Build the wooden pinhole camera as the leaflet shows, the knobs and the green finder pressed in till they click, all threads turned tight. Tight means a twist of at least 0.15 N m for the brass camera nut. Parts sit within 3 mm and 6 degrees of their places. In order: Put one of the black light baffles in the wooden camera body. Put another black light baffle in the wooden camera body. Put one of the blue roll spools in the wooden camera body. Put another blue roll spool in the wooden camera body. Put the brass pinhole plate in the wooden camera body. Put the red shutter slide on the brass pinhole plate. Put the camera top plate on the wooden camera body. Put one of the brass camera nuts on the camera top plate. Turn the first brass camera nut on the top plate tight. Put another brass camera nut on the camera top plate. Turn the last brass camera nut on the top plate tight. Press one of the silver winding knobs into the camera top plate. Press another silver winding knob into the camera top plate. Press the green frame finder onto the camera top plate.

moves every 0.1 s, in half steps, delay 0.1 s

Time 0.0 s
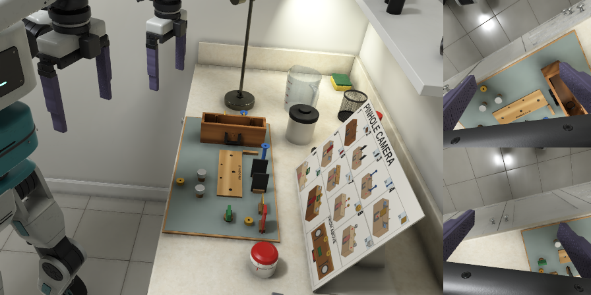C537 R439615425500600500540500592128e396567367 L472635504500600500540500591128e424573561

hold
B505500503
B516500511
B532501522
B545501531
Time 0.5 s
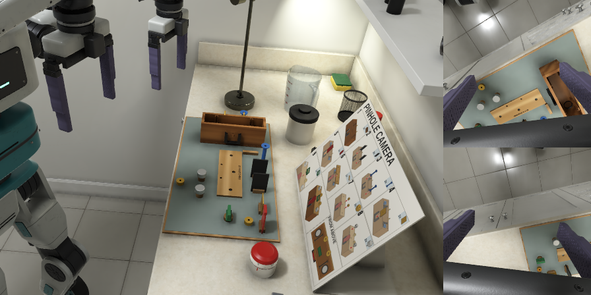C537 R443615426501600500538500592128e400567366 L475634505500600500538500592128e425572560

B554502537
B556502538
R499500502 L499500502 B553502536
B544501531
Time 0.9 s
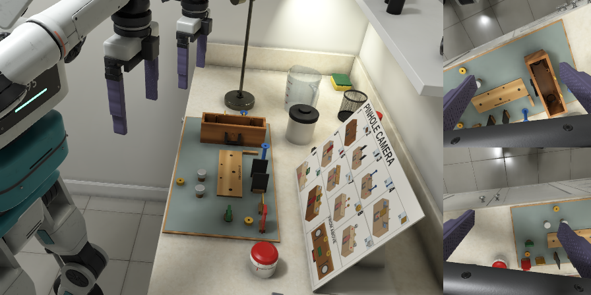C537 R468615428500600500528500596128e429567364 L491635510500600500528500596128e434573560

B532501523
B516500512
L496498499
hold
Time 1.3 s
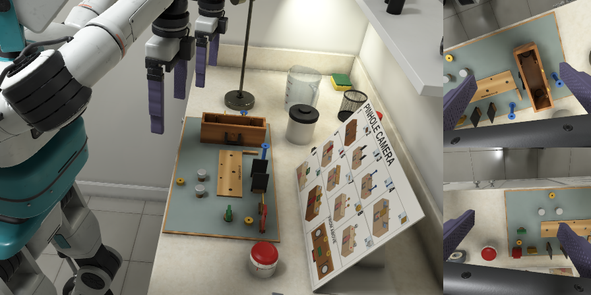C537 R481616430500600500522500597128e449567365 L499635513500600500522500597128e440573560

hold
hold
hold
hold
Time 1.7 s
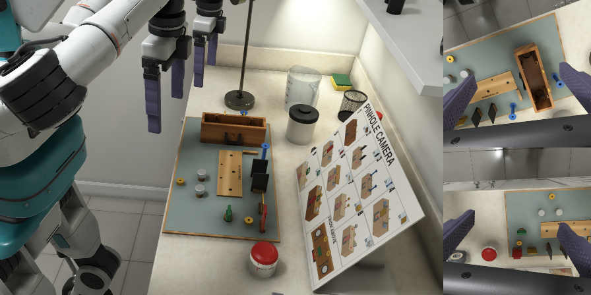C537 R480615430500600500523500597128e448567365 L498635513500600500523500597128e439572560

hold
hold
L500500504500498500500
L499500508498496499500
L499502513498494499500
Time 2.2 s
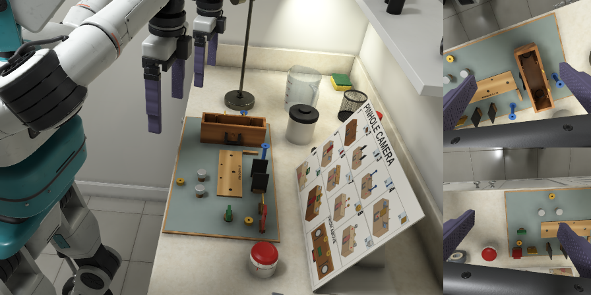C537 R480615430500600500523500597128e448567365 L498635513500600500522500598128e439573560

L497504518496490499500e486508509
L498504523496488500500e482510512
L497504525494486500500e481518516
L496508526494486500500e479524520
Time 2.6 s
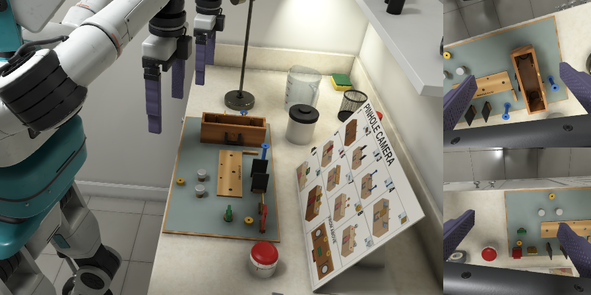C537 R480615430500600500523500597128e448567365 L498635517501600497515503599128e436575563

L494510526492484499500e479530522
L494514526491482501500e479532522
L495518524489482502500e479536520
L495522519489484502500e481542521
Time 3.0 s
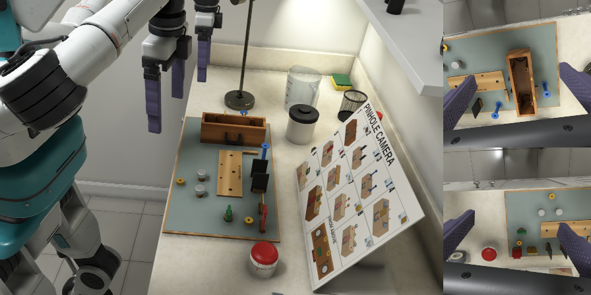C537 R480615430500600500523500597128e448567365 L497638523502600491503509600128e432582567

L495526513489484502500e486548520
L496530505488486504500e491550518
L497532497485488505500e497550514
L498532489485490505500e505554510
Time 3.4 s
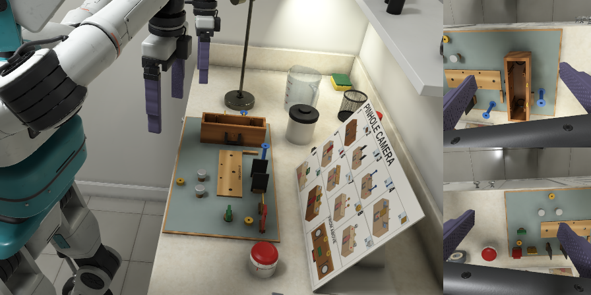C537 R480615430500600500523500597128e448567365 L496643525502598481491519598128e429592571

L502532479487492506500e512554507
L505532472489496506500e523552502
L506532464489498506500e530554501
L509528456489500506500e534550494
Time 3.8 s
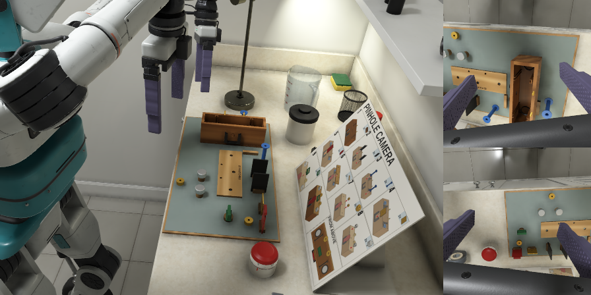C537 R480615430500600500523500597128e448567365 L496650521499596471484529594128e431603573

L509524450493504506500e542544491
Re500494500 L510520446496506505500e547534484
Re497498501 L512514442499508504500e548524480
L514508443501508503500e553514480
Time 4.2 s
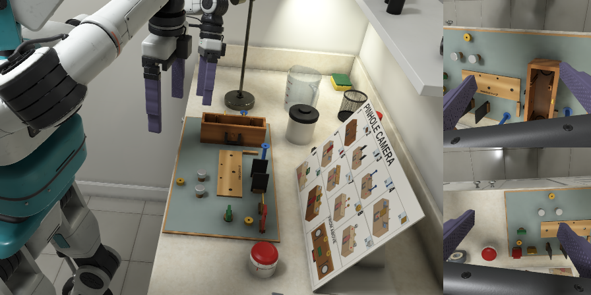C537 R480615430500600500523500597128e448567365 L498656511494594465485533593128e440613571

L513504445504510501500e552508477
L511502449506510500500e551502475
L510498452509510499500e549492474
L510496459511510498500e547482473
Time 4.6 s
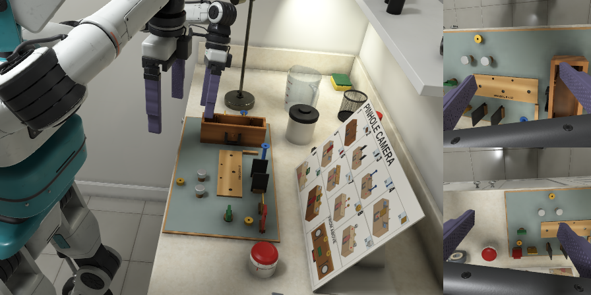C537 R480615430500600500522500597128e448567365 L501657497490595470492530595128e454614564

L510494463512510496500e543478474
Re500498500 L512492470513508494500e536474473
L511490477516506493500e532470474
L510488480516506493500e530466473
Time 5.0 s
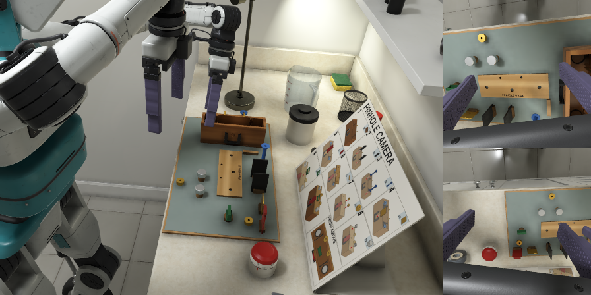C537 R480615430500600500523500597128e448566365 L503656491490597479499521598128e461610559

L510486485516504493500e524468477
L512488492514502492500e519470479
L510490495513502494500e516472481
L508490497511502494500e510472485
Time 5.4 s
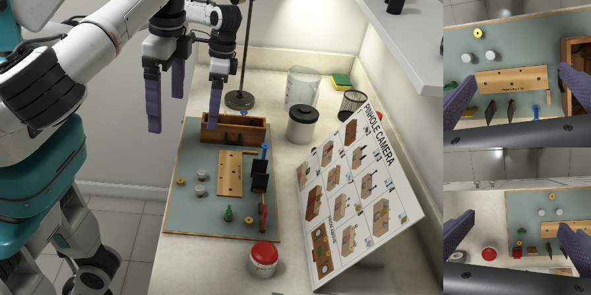C537 R480615430500600500523500597128e448567365 L505653487495599491502510600128e467604554

L507490498509502495500e507476488
L506490500509500495500e506482490
L504492500506500496500e506486490
L503496499
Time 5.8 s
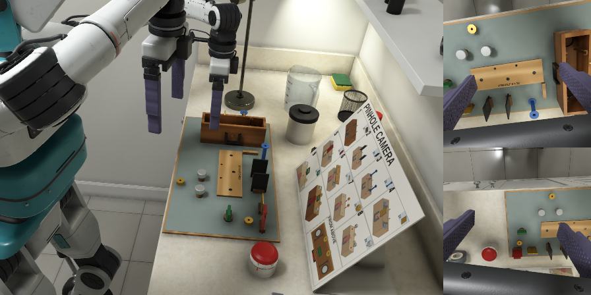C537 R480615430500600500523500597128e448567365 L507651487499600498504502600128e469598551

hold
L501500503502500501500
hold
hold
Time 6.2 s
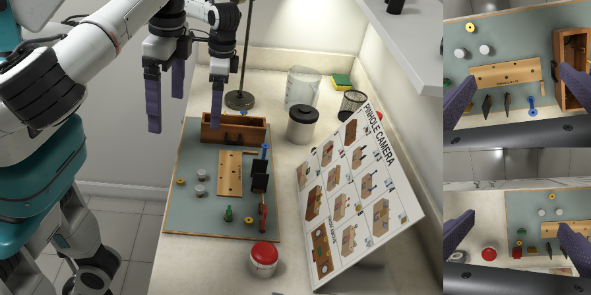C537 R480615430500600500523500597128e448567365 L507650487500600500504500600128e469597550

R488500476500502500500 L515510484500500500460
R474500451500506500500 L534518468498500499460
R463500425500510500500 L551526451500500500460
R456500410500514500500 L564532441
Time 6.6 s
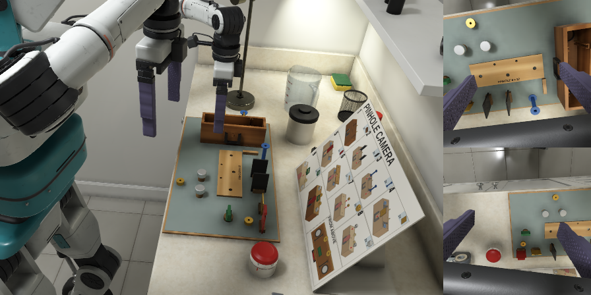C537 R477615425500600500524500597128e446567359 L511652484500600500504500600128e472598547

R452500404499518502500 L570536437501500498460
R451498401499518502500 L572536438499500497460e540504430
R448498402499518502500 L571536440499500497460e538506425
R448500402499518502500 L568536441499500497469e534514423
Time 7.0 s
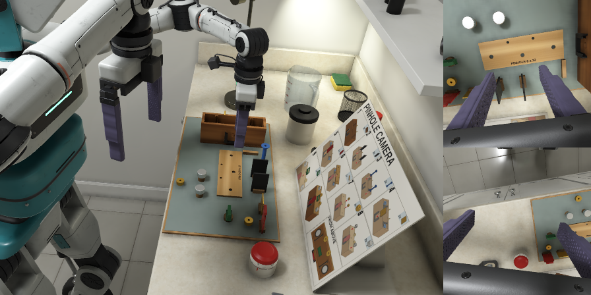C537 R466615402501600500537499593128e433570334 L527661470499600500504500600046e484599528

R451500401499516502500e421512426 L556536451e525514435
R453500406499516502500e416510435 L542536463
R460498426499512502500e433514452 L529536475
R471500448499506502500e459516469 L519536484
